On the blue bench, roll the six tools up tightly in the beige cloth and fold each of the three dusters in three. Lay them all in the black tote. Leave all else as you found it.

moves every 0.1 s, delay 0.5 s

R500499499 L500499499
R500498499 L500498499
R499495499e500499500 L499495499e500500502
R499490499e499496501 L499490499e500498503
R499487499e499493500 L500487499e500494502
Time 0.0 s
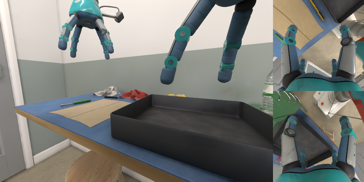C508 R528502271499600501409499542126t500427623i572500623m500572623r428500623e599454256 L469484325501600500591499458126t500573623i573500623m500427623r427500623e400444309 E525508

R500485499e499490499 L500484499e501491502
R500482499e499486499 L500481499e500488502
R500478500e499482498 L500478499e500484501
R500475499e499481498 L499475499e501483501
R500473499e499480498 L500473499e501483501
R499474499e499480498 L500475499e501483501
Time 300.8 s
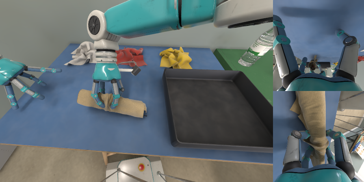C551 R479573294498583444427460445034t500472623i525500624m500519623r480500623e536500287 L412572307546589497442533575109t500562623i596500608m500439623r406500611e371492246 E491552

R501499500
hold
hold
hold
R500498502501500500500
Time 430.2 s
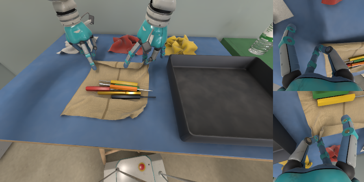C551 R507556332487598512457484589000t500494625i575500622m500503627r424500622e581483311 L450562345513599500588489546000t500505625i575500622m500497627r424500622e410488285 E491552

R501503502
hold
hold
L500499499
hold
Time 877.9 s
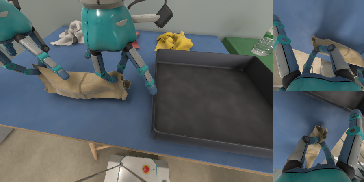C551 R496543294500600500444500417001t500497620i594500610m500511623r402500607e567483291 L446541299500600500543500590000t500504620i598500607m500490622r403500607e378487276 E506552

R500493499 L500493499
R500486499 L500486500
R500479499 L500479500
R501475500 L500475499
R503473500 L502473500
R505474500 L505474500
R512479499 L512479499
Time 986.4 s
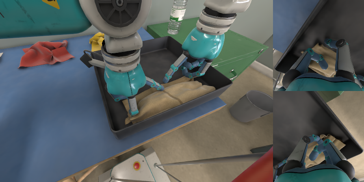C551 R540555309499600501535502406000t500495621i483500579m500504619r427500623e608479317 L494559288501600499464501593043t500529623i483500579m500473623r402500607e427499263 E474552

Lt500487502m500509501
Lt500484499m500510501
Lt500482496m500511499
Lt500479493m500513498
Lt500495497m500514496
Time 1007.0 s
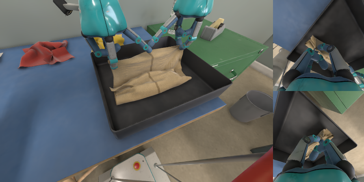C551 R535540326500600499528499404000t500497621i483500579m500510624r402500607e605470321 L485539303501600499464502593000t500505622i483500579m500492622r402500606e423486267 E474552

R503496495 L503496495
R502496496 L502496495
R502496496 L502496496
R501497497
L501498498
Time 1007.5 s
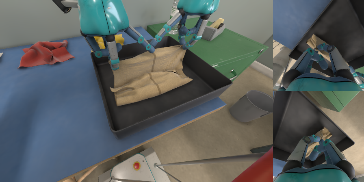C551 R536538323500600499528499404000t500497621i483500579m500510624r402500607e606469320 L486538301501600499465502594000t500505622i483500579m500492622r402500606e423486267 E474552

hold
hold
hold
hold
R499500503 L498500504
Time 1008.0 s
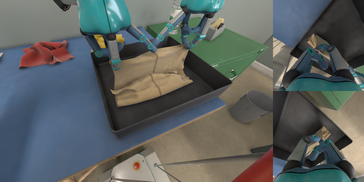C551 R537537322500600499528499404000t500497621i483500579m500510624r402500607e607468320 L487536299501600499465501593000t500505622i483500579m500492622r402500606e423486267 E474552

R496501508 L496501509
R493502513 L494502513
R492503516 L492503517
R492504517 L491504519
R491505518 L491505518
R491506517 L491506518
R491507517 L492506518
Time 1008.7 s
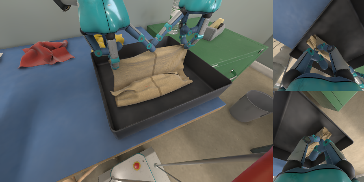C551 R536538325500600499528499404000t500497621i483500579m500510624r402500607e605469321 L486537302501600499464502593000t500505622i483500579m500492622r402500606e423486267 E474552

R492506517 L492506518
R492505517 L491505518
R491504518 L491503518
R490502518 L491502519
R492500517 L492501518
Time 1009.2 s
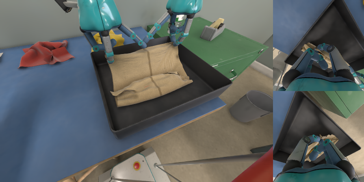C551 R531542335501600499528499404000t500497621i483500579m500510624r402500607e599472323 L481541313501600498464502593000t500505622i483500579m500492622r402500606e425485268 E474552

R493500515 L492499515501500501500
R494499511 L494498511
R496498507 L496499508
R498498504 L498499504
hold
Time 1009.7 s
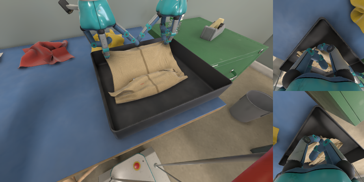C551 R526545345501600499528499404000t500497621i483500579m500510624r402500607e593475326 L476544323502600498464502593000t500506622i483500579m500492622r402500606e430484269 E474552

L500498500
hold
hold
hold
hold
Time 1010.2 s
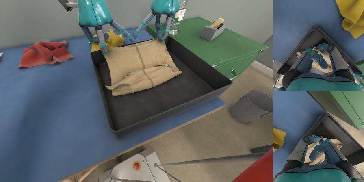C551 R524545350501600499528499404000t500497621i483500579m500510624r402500607e590476327 L474544328501600499464501593000t500506622i483500579m500492622r402500606e432483270 E474552

R502496497 L501496496
R504493494 L503493493
R505490490 L504491490
R506488488 L505488488
R506487487 L506487486
R507487487e509489498 L507487486
R507488486 L507488486
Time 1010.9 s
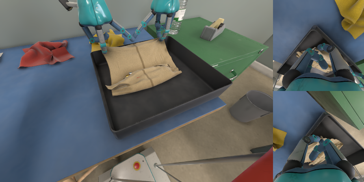C551 R525544349501600500528499404000t500497621i483500579m500510624r402500607e591475326 L474543327501600499465501594000t500506622i483500579m500492622r402500606e431483270 E474552

R507489486 L507489486
R507489486 L507489485
R507489486 L507489485
R507490485 L507490485499500500500e496503498
R508490485 L507490485
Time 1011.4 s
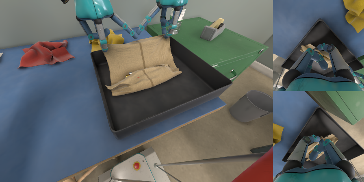C551 R528538342500600500528500404000t500497621i483500579m500510624r402500607e596470325 L478537320501600499465501594000t500506622i483500579m500492622r402500606e426481269 E474552

R507491486 L507491486
R506492488 L505492487
R505493491 L504494490
R504495494 L503495493
R502497496 L502497496
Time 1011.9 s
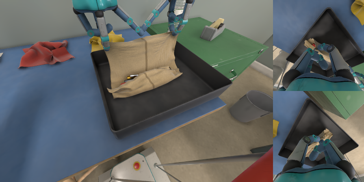C551 R531533334500600499528499404000t500497621i483500579m500510624r402500607e601467323 L481532312501600499465501594000t500506622i483500579m500492622r402500606e424481269 E474552

L501498498
hold
hold
hold
hold
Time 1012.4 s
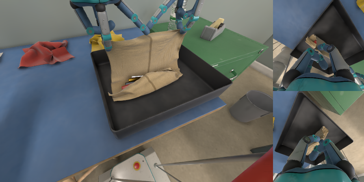C551 R533530330500600499528499404000t500497621i483500579m500510624r402500607e604465322 L483529308500600499465501593000t500506622i483500579m500492622r402500606e423481269 E474552

hold
hold
hold
R500499500501497500500 L500499500501502501500
R499500501503494500500 L500500501503505502500
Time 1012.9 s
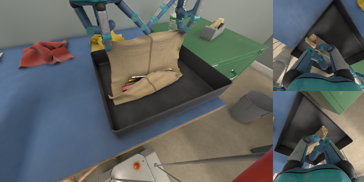C551 R533530330500600499528499404000t500497621i483500579m500510624r402500607e604465322 L483529308500600499465502593000t500506622i483500579m500492622r402500606e423481269 E474552

R498500502505491500500 L500501502504508503500
R498501502507489501500 L499501503505509504500
R498501503507488501500 L499501504505510505500
R498502503507488500500 L500501504505510505500
R497502503507488500500 L500502504505510505500
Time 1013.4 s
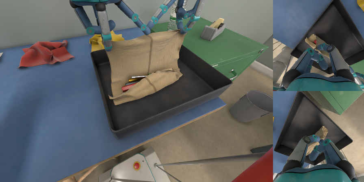C551 R533530330500600500531500405000t500497621i483500579m500510624r402500607e603465322 L483530308499600500467500594000t500506622i483500579m500492622r402500606e423480269 E474552

R497502503507488501500 L499502503505511505500
R498501503507488501500 L499501503506511505500
R499501503508488501500 L499501504506510505500
R498502503508488501500 L499502504505510505500
R497502503507488500500 L499502503505510505500
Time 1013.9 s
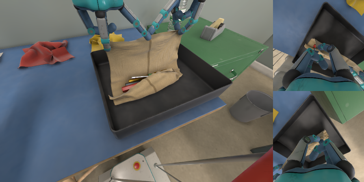C551 R532532332499599513551511415000t500497621i483500579m500510624r402500607e603466322 L483531310492599509485489598000t500506622i483500579m500492622r402500606e424478270 E474552

R498502503507488500500 L499502503505510505500
R498501502507488501500 L499501503505511505500
R499501502507488501500 L500501502505511505500
R499501501507488500500 L500501501505510505500
R500501500507488500500 L500501500505510505500
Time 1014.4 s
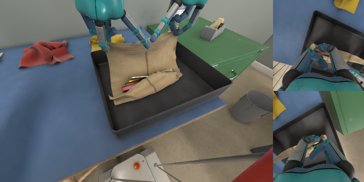C551 R530533335493596526569523431000t500497621i483500579m500510624r402500607e604467321 L482533313486597522506479598000t500506622i483500579m500492622r402500606e425476270 E474552

R500501500507488501500 L500501500505510505500
R500501499508489500500 L502502499505510506500
R501501497509490498500 L503502497504509507500
R502502495509490497500 L504501494504509508500
R503501493508489496500 L504501492504509508500
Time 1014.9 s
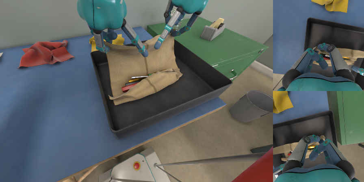C551 R529535336486592536583531453000t500497621i483500579m500510624r402500607e607467320 L481534315482592534527471592000t500506622i483500579m500493621r402500606e424474270 E474552

R503500492509489496500 L505501491503509508500
R504500492509490497500 L505501491503509508500
R504501492508490497500 L505502491503509508500
R504501492508490497500 L505501491503509508500
R503500493508491497500e504508496 L504501492503507507500
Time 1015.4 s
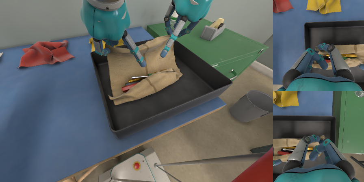C551 R529536335480587546591533476000t500497621i483500579m500510624r402500607e608469319 L482535314478586546548469582000t500507622i483500579m500493621r402500606e427473271 E474552

R501500494505493498500e508521491 L504501493503506505500
R500500497503496499500e514540483 L504501494502505505500
R498502495502497500500e515561473 L503503493501503504500
R502504493501499500500e513572461 L504503492
R508504496500502500500e510555463 L505504491
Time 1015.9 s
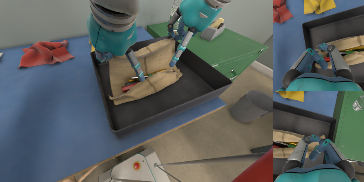C551 R531537331476580555596529500000t500497621i483500579m500510624r402500607e611471317 L485536310474579555565473571000t500507622i483500579m500493621r402500606e431471272 E474552

R507501499e505524480 L505504491
Re501506495 L503504492
hold
hold
hold
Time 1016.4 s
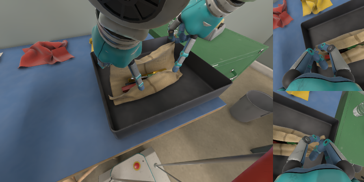C551 R532539328474578557596527507000t500497621i483500579m500510624r402500607e617500302 L487539306473576559571475566000t500507622i483500579m500493621r402500606e435472272 E474552

hold
hold
hold
R500500498499499499500 L502500499
R499502497498499498500 L504501499
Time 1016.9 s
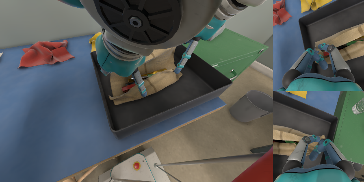C551 R532539329474578557596527507000t500497621i483500579m500510624r402500607e618501300 L488540304473576558571475566000t500507622i483500579m500493621r402500606e435473272 E474552

R498505496496498497500e495497506 L505503498500501499500
R498507494495498496500e494494509 L506504498
R498507494495498496500e494495509 L505505499
R498507495495498497500e495496507 L504506500
R499508497497499498500e496497505 L502506500
R499509498499499499500e498497503 L501506500
R499509499e499498502 L500507501
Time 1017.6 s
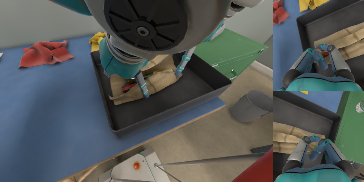C551 R531541327476582552597523508000t500497621i483500579m500510624r402500607e616500303 L490542303474577559571474565000t500507622i483500579m500493621r402500606e437474272 E474552

R500509499e499499501 L499506502
R500509501e500499501 L498504504
R499507502e498497503 L497501506
R498505505e496496505 L496500507
R496502507e495496506 L496499507
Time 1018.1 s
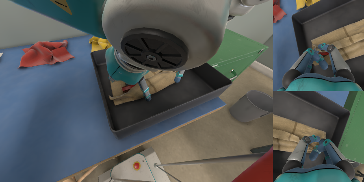C551 R531547325478585548598520509000t500497621i483500579m500510624r402500607e614499306 L491546304474577559571474565000t500507622i483500579m500493621r402500606e439477271 E474552

R496500508e495495506 L496498507
R496499507e495493507 L497498506
R497498505e496493507 L498499504
R498499503e497494505 L499499503
R499499502
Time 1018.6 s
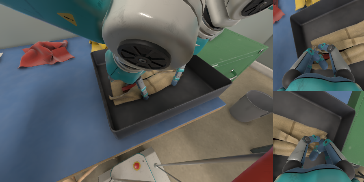C551 R530551328478585548598520509000t500497621i483500579m500510624r402500606e613497308 L489548307474577559571474565000t500507622i483500579m500493621r401500606e437477271 E474552

hold
hold
hold
hold
hold
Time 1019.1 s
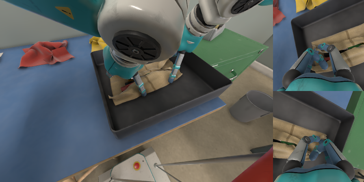C551 R528551330478585547598520509000t500497621i483500579m500510624r401500605e611494311 L488547309474577559571474565000t500507622i483500579m500493621r401500606e437477271 E474552

hold
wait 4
R500498500 L500498501
R499497501e498495504 L499497502
R498495502e495491507 L498496502
R497495503e495491507 L498496503
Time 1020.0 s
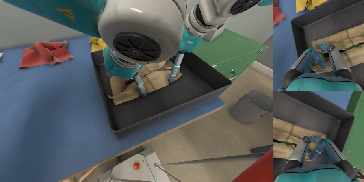C551 R528551330478585547598520509000t500497621i483500579m500510624r401500605e611494311 L488548309474577559571474565000t500507622i483500579m500493621r401500606e437477271 E474552

R497495503e495493506 L498495504
R497495503e495493506 L498495504
R497495503e495493505 L499495503
R497495503e496492505 L499495503
R497495503 L499496503
R497495503 L498496503
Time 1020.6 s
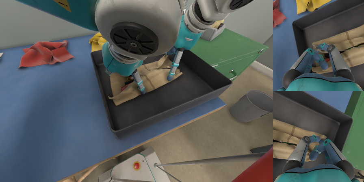C551 R527549332478585547598520509000t500497621i483500579m500510624r401500606e609490314 L487546311474577559571474565000t500507622i483500579m500493621r401500606e436476272 E474552

R497495503 L498496504
R497495503 L498496504
R497495503 L498496504
R498496503 L498496504
R498496504 L498496504
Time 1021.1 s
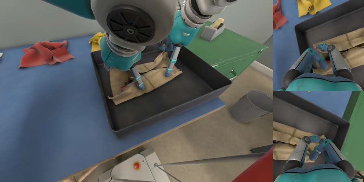C551 R525547334478585548598520509000t500497621i483500579m500510624r401500606e607487316 L486544313474577559571474565000t500507622i483500579m500493621r401500606e435474272 E474552

R497496504 L498497504
R497496503 L498497504
R498496503 L498497503
R499497502 L499498502
R499498501 L500498501
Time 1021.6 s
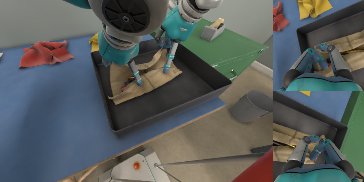C551 R524545336478585548598520509000t500497621i483500579m500510624r401500606e606486317 L485543316474577559571474565000t500507622i483500579m500493621r401500606e434473272 E474552

hold
R500498500
L500499500
hold
hold
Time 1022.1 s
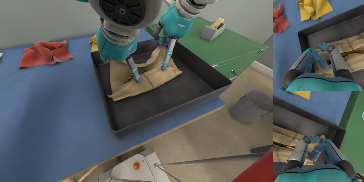C551 R523545338478585548598520509000t500497621i483500579m500510624r401500606e605485318 L484542317474577559571474565000t500507622i483500579m500493621r401500606e434473272 E474552

hold
hold
hold
hold
R499499500 L499498501
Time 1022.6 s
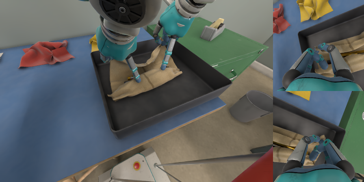C551 R523544338478585548598520509000t500497621i483500579m500510624r401500606e605485318 L484542318474577559571474565000t500507622i483500579m500493621r401500606e434473272 E474552

R499498502 L499498502
R498497503 L498498504
R497497504e495494504 L498498505
R496498504e494492505 L497498505
R496498504e495495504 L497498505
R497498504e496497503 L498498505
R497498504 L498498506
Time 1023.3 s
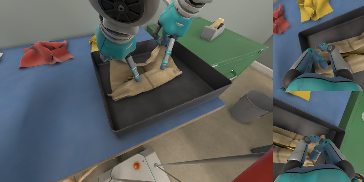C551 R522544339478585548598520508000t500497621i483500579m500510624r401500606e604485318 L484542319474577559571474565000t500507622i483500579m500493621r401500606e433473272 E474552

R497498504 L498498505
R497499503 L498499504
R498499502 L498499503
R499498502 L499499502
hold
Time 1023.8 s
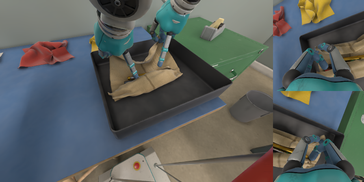C551 R520544342478585548598520508000t500497621i483500579m500510624r401500606e602482320 L482541322474577559571474565000t500507622i483500579m500493621r401500606e433472272 E474552

hold
hold
hold
R501498498498503500500 L500497499499498499500
R503497498496506501500 L500496498498495497500
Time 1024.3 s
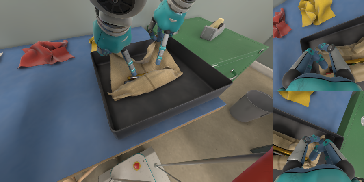C551 R519544343478585548598520509000t500497621i483500579m500510624r401500606e601482321 L481541324474577559571474565000t500507622i483500579m500493621r401500606e432472272 E474552

R504495498495508502500 L500495497498493494500
R505494497494511502500 L500495495497491492500
R505493496493512502500 L499494495496490492500
R505493496493512502500 L499494495496490492500
R505493497493512503500 L500494495496490492500
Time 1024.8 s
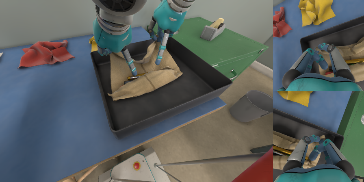C551 R519543343480586546598521504000t500497621i483500579m500510624r401500606e601482321 L481541324474578556568474568000t500507622i483500579m500493621r401500606e432472272 E474552

R505494497492512503500 L500494495496490492500
R505494496492513502500 L500494496496490492500
R506493496493513502500 L500494495496491492500
R506493497493512502500 L500494495496491492500
R506494496493512502500 L501494494496490492500
